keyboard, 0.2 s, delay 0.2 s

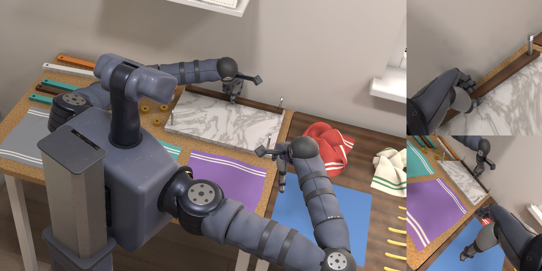R 309 1212 1143, 0 100 0, -4 0 100, 96, tips 15 -12 123, 21 106 124, 4 106 125, -13 107 122, -28 104 102. L 215 1331 1602, 1 100 0, -35 1 -94, 16, tips 15 -31 124, 20 -62 125, 4 -62 125, -13 -61 122, -28 -59 109. Base. Camera 2144, 5 69 72, 100 -8 0

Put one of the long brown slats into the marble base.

L> thumb 1 15 4 index 0 -10 2 middle 0 -7 2 ring -1 -5 1 little 0 -2 0
